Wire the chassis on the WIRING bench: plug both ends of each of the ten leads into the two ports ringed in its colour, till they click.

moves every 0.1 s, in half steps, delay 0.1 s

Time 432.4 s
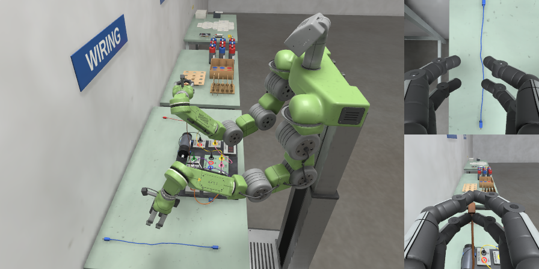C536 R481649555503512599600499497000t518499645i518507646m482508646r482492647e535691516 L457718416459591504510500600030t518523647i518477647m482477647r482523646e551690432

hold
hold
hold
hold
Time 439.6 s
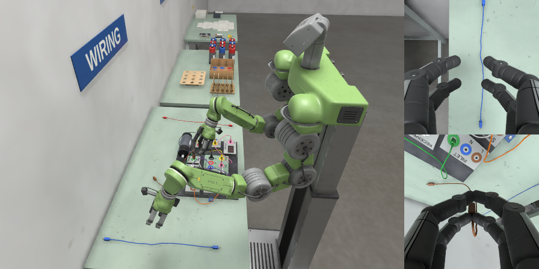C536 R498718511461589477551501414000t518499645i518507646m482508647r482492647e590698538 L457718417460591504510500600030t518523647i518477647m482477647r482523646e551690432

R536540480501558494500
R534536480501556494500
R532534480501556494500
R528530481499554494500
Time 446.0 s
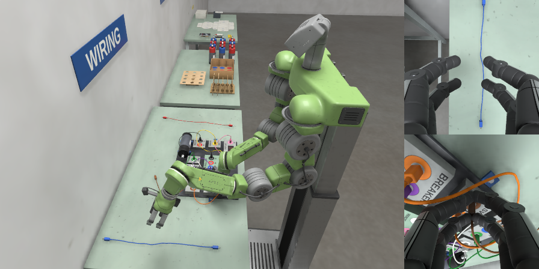C536 R517763496480595525423501436000t518499645i518507646m482508646r482492647e586701533 L457717416459591504510500600030t518523647i518477647m482477647r482523646e551690432

R502520509
R501508504m500449451
R501506504
R501506504
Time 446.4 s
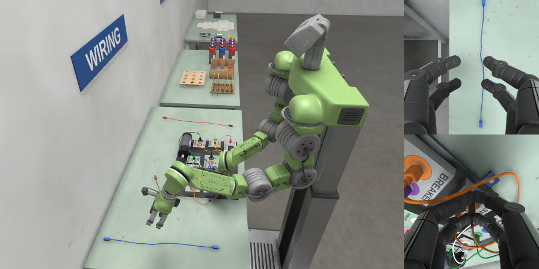C536 R517763496481595525423501436000t518499645i518507646m482508646r482492647e586701533 L457718416459591504510500600030t518523647i518477647m482477647r482523646e551690432

hold
hold
R502502502i500449452m500450452r500551451
R502500500t500526480i500458467m500458467r500542466
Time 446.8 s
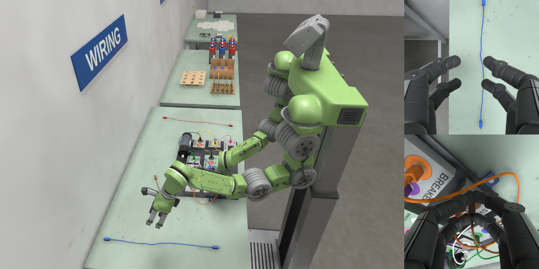C536 R517763496481595525423501436000t518499645i518507646m482508646r482492647e585701533 L457718416460591504510500600030t518523647i518477647m482477647r482523646e551690432

R502498500500502500500t500506495i500483490m500483490r500518490
Rt500489501i500505499m500504499r500496499
R502496500t500489502i500508501m500507500r500493500
R502490500i500508501m500508500r500492500
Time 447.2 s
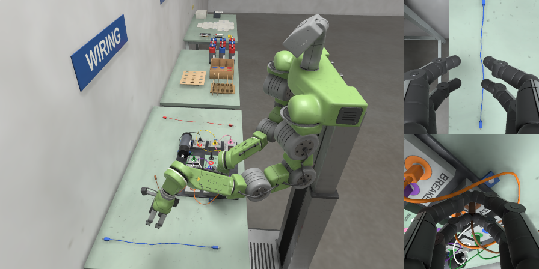C536 R517763496482595525423502436000t518494645i518506645m482509646r482492646e585701533 L456718417460591504510500600030t518523647i518477647m482477647r482523646e551690432

R502480500t500496501m500505501
R502470502m500502500r500498500
R502454502
R502444502498498500500m500499500r500501500
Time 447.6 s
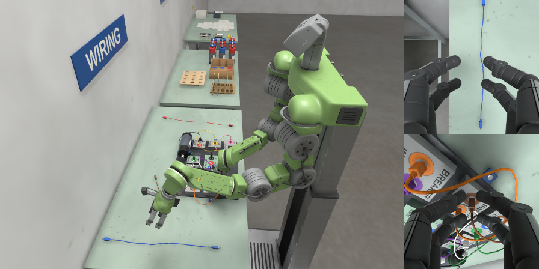C536 R517759496481595525423501436012t518486647i518514646m482515646r482485646e585699533 L457718416460591504510500600030t518523647i518477647m482477647r482523646e551690432

R502448502494494497500
R503456505489488492500t500497500i500503500m500502500r500498500
R503460507481480484500t500496500i500504500m500503500r500497500
R502464509476472477500
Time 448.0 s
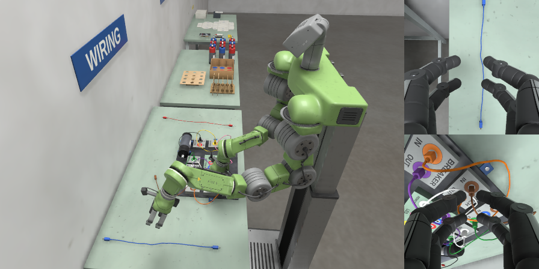C536 R517748497483597519426500433013t518485647i518515646m482515646r482485646e586695534 L457718416460591504510500600030t518523647i518477647m482477647r482523646e551690432

R501476508475468471500
R501488508477468469500
R499494506484478477500
R501498504490486486500
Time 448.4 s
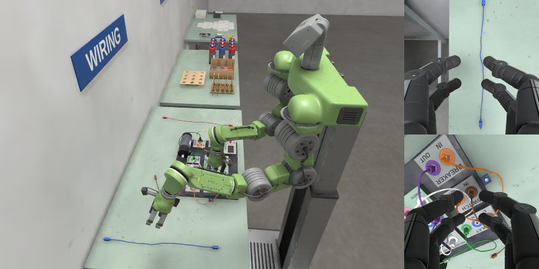C536 R518743498500600500443500418020t518482647i518518646m482518646r482482646e584692535 L457718417460591504510500600030t518523647i518477647m482477647r482523646e551690432

hold
hold
hold
B503502500
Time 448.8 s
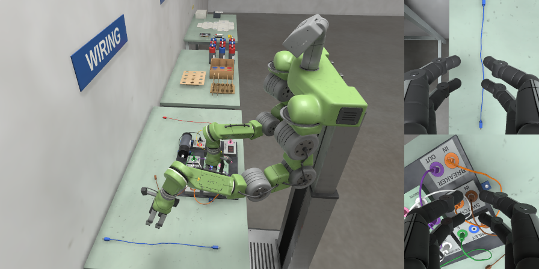C536 R518743498507600495448500414020t518482647i518518646m482518646r482482646e582691534 L456718416460591504510500600030t518523647i518477647m482477647r482523646e551690432

B512506500
R498500500 B525512500
B536518500
B544523500
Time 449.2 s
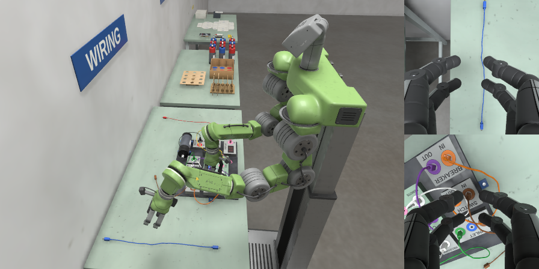C536 R516742497506600495448499415020t518482647i518518646m482518646r482482646e577691532 L455717416459591503510501600030t518523647i518477647m482477647r482523646e546690430

B548525500
B548525500
B543522500
B533517500
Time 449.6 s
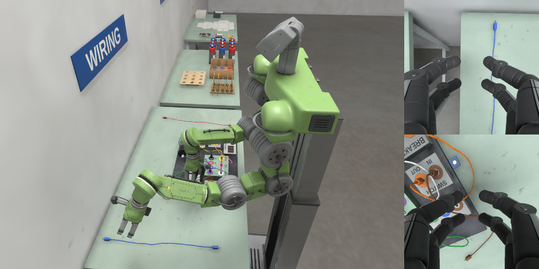C536 R491743487507600496448500415020t518482647i518518646m482518646r482482646e556691524 L430718406460592504510500600030t518523647i518477647m482477647r482523646e525690422

B521510500
B509504500
hold
hold
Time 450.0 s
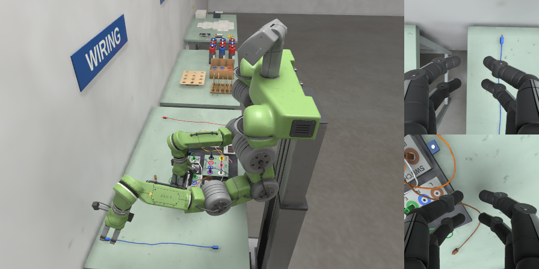C536 R480743483507600496448500415020t518482647i518518646m482518646r482482646e546691520 L419718401460591504510500600030t518523647i518477647m482477647r482523646e515690417

hold
hold
hold
hold
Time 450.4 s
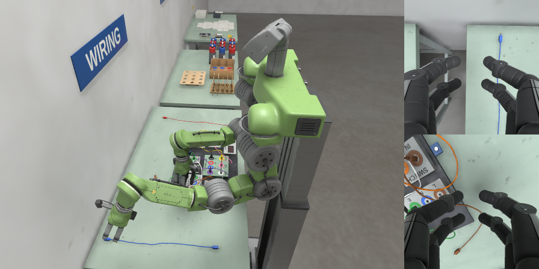C536 R482742484506600496448500415020t518482647i518518646m482518646r482482646e546691520 L421717402459591504510500600030t518523647i518477647m482477647r482523646e515690417

hold
hold
hold
R479490527500498500500t500498500i500503500m500503500r500497500e482504497
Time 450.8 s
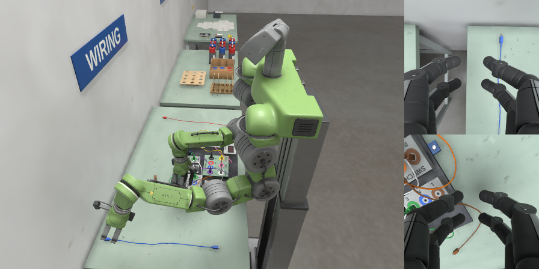C536 R481743483507600496448500415020t518482647i518518646m482518646r482482646e546691520 L420718402460591504510500600030t518523647i518477647m482477647r482523646e515690417

R452486550500494500500t500495500i500505500m500505500r500495500
R440496562499476496500m500505500
R444508561498458491500
R458512553496450487500
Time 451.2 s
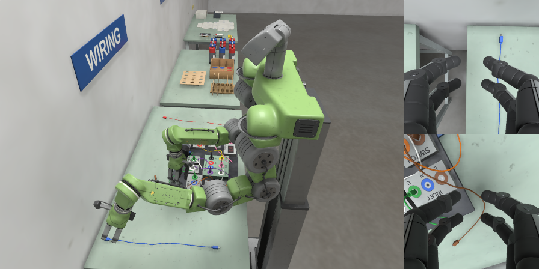C536 R473741492508600496455500411028t518478647i518522646m482522646r482478646e540692519 L420718402460591504510500600030t518523647i518477647m482477647r482523646e514690417

R468510541495448481500
R473510534496446477500
R474512530498446475500
R475512528502448476500e425472488
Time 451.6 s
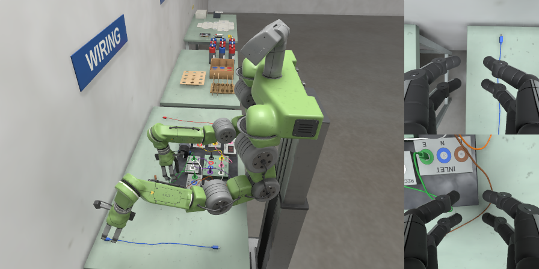C536 R465744501524597498492500400030t518477647i518523646m482523646r482477647e526689518 L420718402459591504510500600030t518523647i518477647m482477647r482523646e515690417

R473512527504448476500e426470484
R473512526507446475500
R475514524509446475500
R474514522512448478500
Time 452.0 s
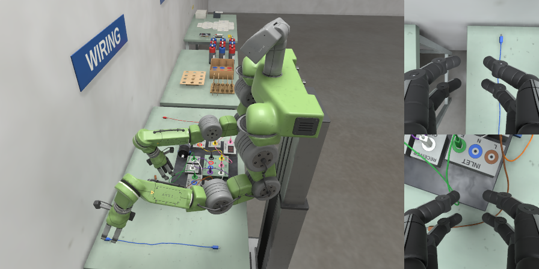C536 R460747508541590513531500405030t518477647i518523646m482523646r482477647e510684515 L420718402460591504510500600030t518523647i518477647m482477647r482523646e515690417

R474514522514448480500
R476514518518448481500
R478516518519448483500
R479518516521446486500
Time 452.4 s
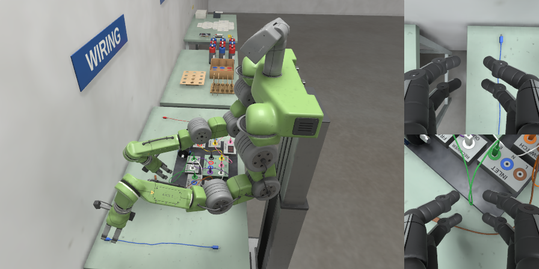C536 R454750513546580539565499424030t518477647i518523646m482523646r482477647e498684508 L420718402460591504510500600030t518523647i518477647m482477647r482523646e515690418

R479518516521446486500e496534469
R481518515523448488500
R481520515526448491500e515534474
R483520513528446493500e528538479 Le496496499
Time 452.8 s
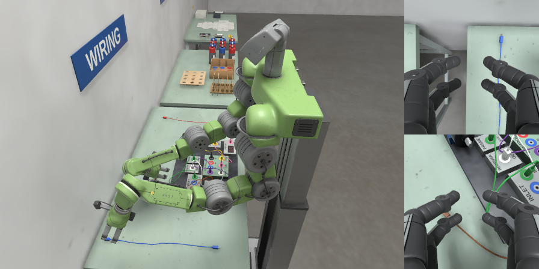C536 R448753517535567566589499454030t518477647i518523646m482523646r482477647e497691502 L420718402460591504509500600030t518523647i518477647m482477647r482523646e515690417

R483522513527446495500
R485524514527446499500
R487522514526446501500
R489524514528446503500
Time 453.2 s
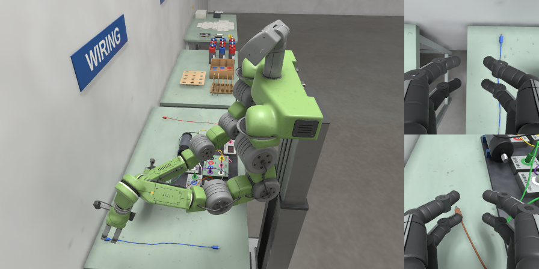C536 R444757520512552585599499486030t518477647i518523646m482523646r482477647e504701499 L420718402460591504510500600030t518523647i518477647m482477647r482523646e515690417

R489524514527448507500
R494520511519460508500
R499512508511474504500
R499506504
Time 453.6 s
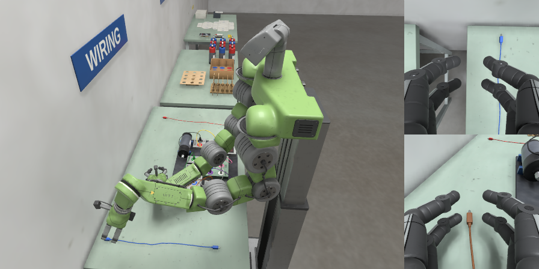C536 R440762523476533591597500525030t518477647i518523646m482523646r482477647e517711502 L420718402460591504510500600030t518523647i518477647m482477647r482523646e515690417

R500502502502496502500
R502500500500498502500
hold
hold
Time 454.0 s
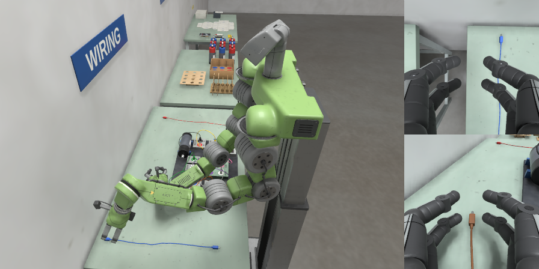C536 R439762523471531591595500531030t518477647i518523646m482523646r482477647e519713503 L420718402460591504510500600030t518523647i518477647m482477647r482523646e515690417

R499516506500508502500t500504500i500498500m500498500r500503500
R494534511498514500500t500506500i500495500m500495500r500505500
R494536509t500506500
R499530504i500495500m500495500r500504500
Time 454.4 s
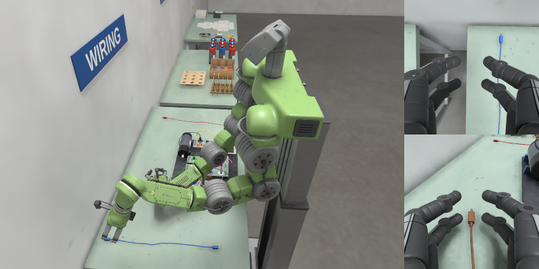C536 R439766524475531592597500526025t518480647i518521646m482521646r482480647e514711500 L420717402459591504510500600030t518523647i518477647m482477647r482523646e515690417

R504524503t500504499i500496499m500496499r500505499e476482487
R504514503500500502500t500511496i500486495m500486495r500515495e480482488
R504506503t500499500i500499500m500499500r500501500e489490494
Rt500497501e496498499
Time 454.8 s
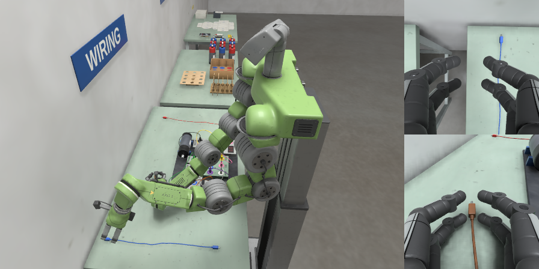C536 R438771525476531592597500525015t518485646i518516646m482516646r482485646e508707498 L420718402460591504510500600030t518523647i518477647m482477647r482523646e515690417

Rm500506503r500493503
Rm500506502r500493502
Rt500499500m500506502r500494502
R504500503m500506502
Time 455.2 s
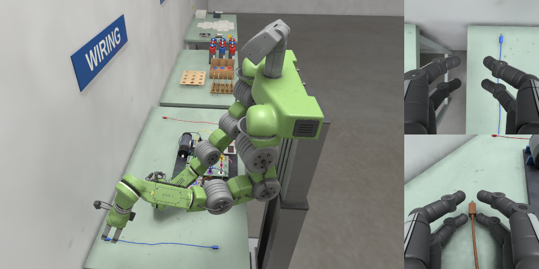C536 R438771524476531592597501525015t518485646i518515646m482514646r482486646e508707497 L420718402460591504510500600030t518523647i518477647m482477647r482523646e515690417

Rt500503500i500498500m500501501r500500501
R504500503t500505500i500496500m500496500r500505500
hold
Rt500505500i500496500m500495500r500506499
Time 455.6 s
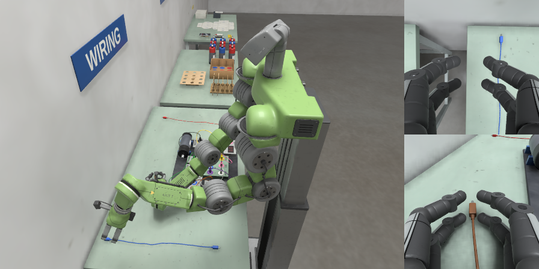C536 R438771524476531592597501525011t518487646i518514646m482516647r482484647e508707498 L420718402460591504510500600030t518523647i518477647m482477647r482523646e515690417

Rt500505500i500496500m500495500r500506499
Rt500505500i500496500m500495500r500506500
Rt500505500i500496500m500494500r500505500
Rt500503500i500496500m500494499r500505500
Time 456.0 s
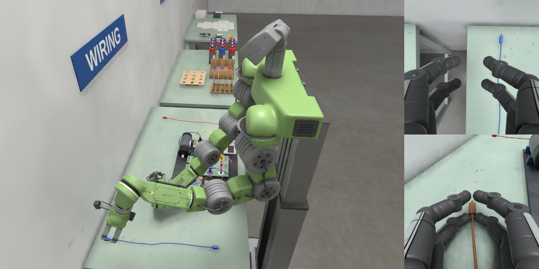C536 R438771524476531592597500525000t518493646i518509646m482511647r482491647e508707498 L420718402460591504510500600030t518523647i518477647m482477647r482523646e515690417

Rt500503500i500495500m500499499r500500499
Rt500505500i500495500r500500499
Ri500494499
Rt500505499i500492499
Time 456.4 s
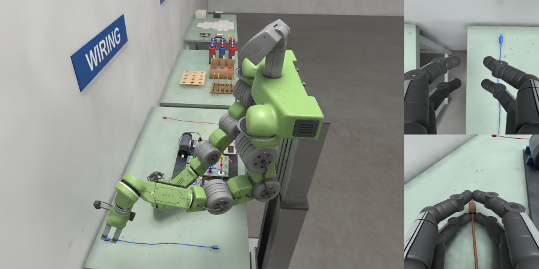C536 R438771524476531592597500525000t518495648i518508648m482511647r482491647e508707498 L420718402460591504510500600030t518523647i518477647m482477647r482523646e515690417

Rt500508496i500489495m500490497r500509497
Rt500521487i500470482m500472485r500527485
Rt500534475i500454462m500455467r500543467
Rt500541465i500447446m500448451r500550451
Rm500449451
hold
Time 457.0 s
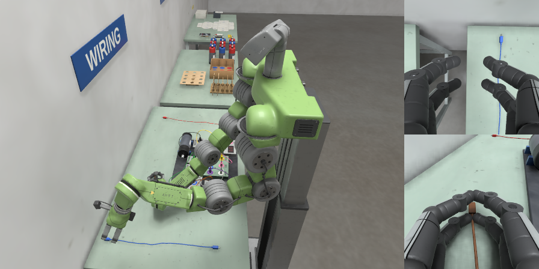C536 R438771524476531592597500525000t518499646i518507648m482508646r482493646e508707498 L420718402460591504510500600030t518523647i518477647m482477647r482523646e515690417

Rt500538467
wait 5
R504492503
R502482502
R502468502
R502458500498502500500e522510514
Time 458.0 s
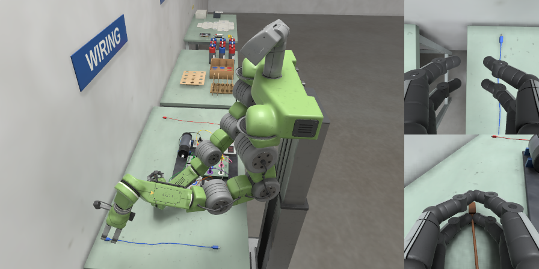C536 R438769524476531592597500525000t518499646i518507648m482508646r482493646e510708498 L420718402460591504510500600030t518523647i518477647m482477647r482523646e515690417

R502462488492510499500e498494500
R498468475484522497500e465468481
R495468462474534495500e442448473
R498464457466542496500
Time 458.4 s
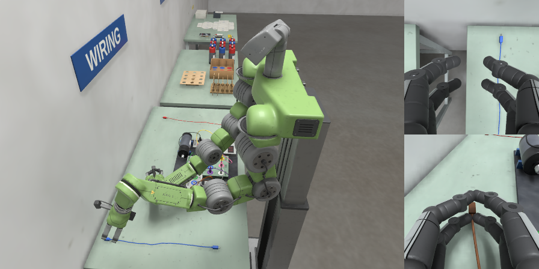C536 R438762521486539591599501515000t518499646i518507648m482508646r482493646e510706499 L420718402459591504510500600030t518523647i518477647m482477647r482523646e515690417

R504464456462544499500
R509466461461546501500
R514470468460546505500
R517470473462546509500
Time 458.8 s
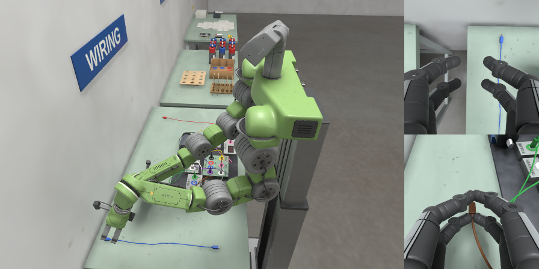C536 R439756511513563577599500483000t518499646i518507648m482508646r482493646e498694495 L420718402460591504510500600030t518523647i518477647m482477647r482523646e515690417

R523474476463548512500
R523476476465548514500
R526480478465548516500
R530482479466546518500
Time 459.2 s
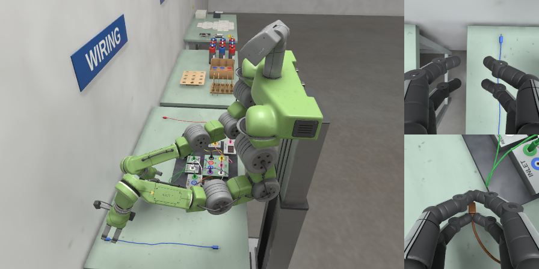C536 R444751504527582550587501451000t518499646i518507648m482508646r482493646e497685500 L420718402460591504510500600030t518523647i518477647m482477647r482523646e515690417

R532484480470546521500e544496539
R534484482471548523500e554508536
R536486482475548526500 Le494504499
R536488482478548529500
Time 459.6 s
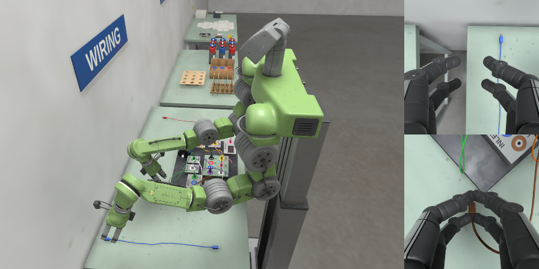C536 R450748499524595521566500425000t518499646i518507648m482508646r482493646e507684508 L420718402460591504510500600030t518523647i518477647m482477647r482523646e515689417

R536490482480548529500
R536488482482548529500
R537490485486548530500
R539492485490548531500
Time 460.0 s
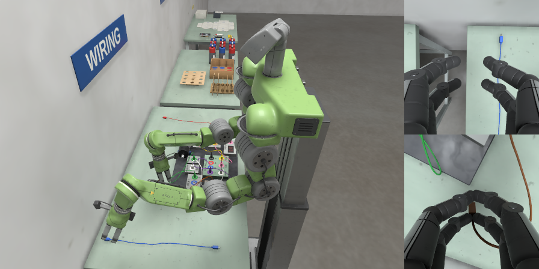C536 R456746494506600503535500407000t518499646i518507648m482508646r482493646e524689515 L420718402460591504510500600030t518523647i518477647m482477647r482523646e515690417

R541494485492548531500
R541494485495548530500
R541494487499550528500
R541496489501550527500
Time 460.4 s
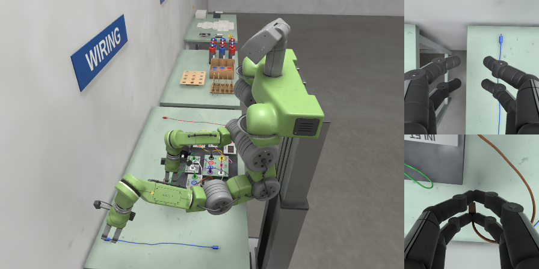C536 R464744491482598500500500400000t518499646i518507648m482508646r482493646e544692520 L420718402460591504510500600030t518523647i518477647m482477647r482523646e514690417

R540496491502552521500
R538494493504552511500
R538494495503552505500
R538494501500554500500
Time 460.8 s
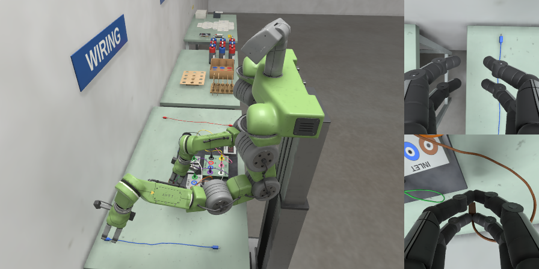C536 R472743489472595512462500407000t518499646i518507648m482508646r482493646e554692523 L420718402460591504510500600030t518523647i518477647m482477647r482523646e514690417

R538494505500554500500
R539494509500554500500
R542496516500554500500
R544498524500556498500
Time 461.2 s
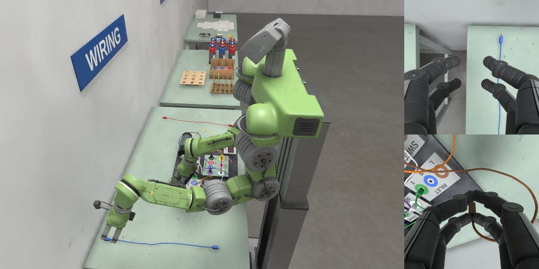C536 R480742491478595522429500429000t518499646i518507648m482508646r482493646e554692524 L420718402460591504510500600030t518523647i518477647m482477647r482523646e514690417

R545502533500558498500
R544504539500556498500
R534502535500542500500
R522502524500526500500
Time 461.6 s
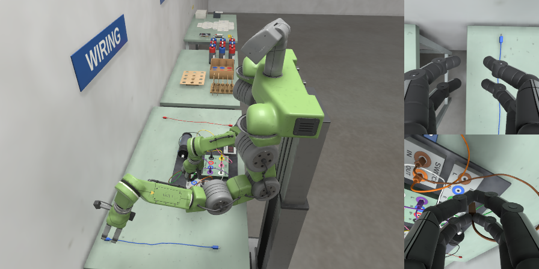C536 R489742498489595528407500463000t518499646i518507648m482508646r482493646e557692526 L420718402460591504510500600030t518523647i518477647m482477647r482523646e514690417

R512500512
R506500503500504500500
R502500500
hold
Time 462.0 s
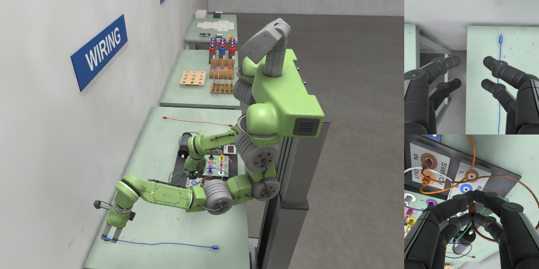C536 R491742500491595529405500470000t518499646i518507648m482508646r482493646e559692527 L420718402460591504510500600030t518523647i518477647m482477647r482523646e514690417

hold
hold
hold
R493514503
R485532505500500502500
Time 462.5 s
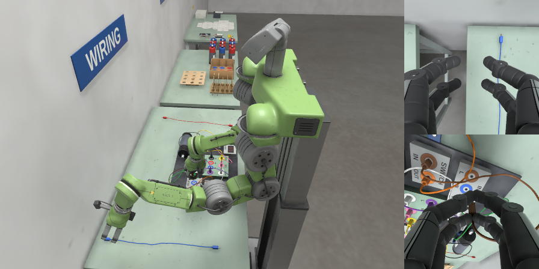C536 R491742500491595529405500470000t518499646i518507648m482508646r482493646e559692527 L420718402460591504510500600030t518523647i518477647m482477647r482523646e514690417

R487546506
R498552502
R502550500
R504542501
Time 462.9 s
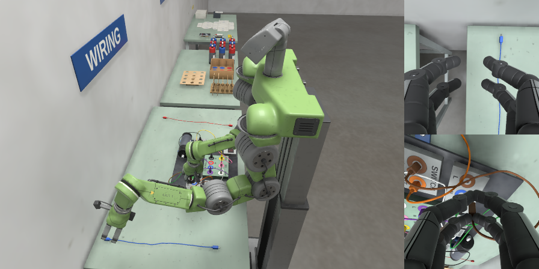C536 R489752500491595529404500470000t518499646i518507648m482508646r482493646e558696526 L420718402460591504510500600030t518523647i518477647m482477647r482523646e514690417

R504532503
R504522499
R509510494
R517504487
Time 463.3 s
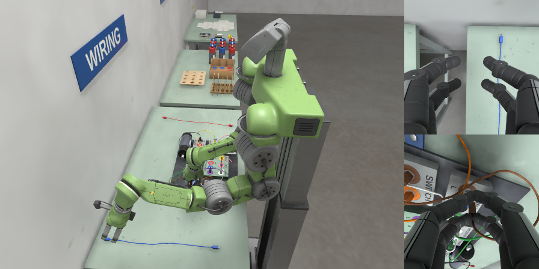C536 R489759500490595529405499470000t518499646i518507648m482508646r482493646e558699526 L420718402460591504510500600030t518523647i518477647m482477647r482523646e514690417

R519500487
R514500490
R507500495
R502502498
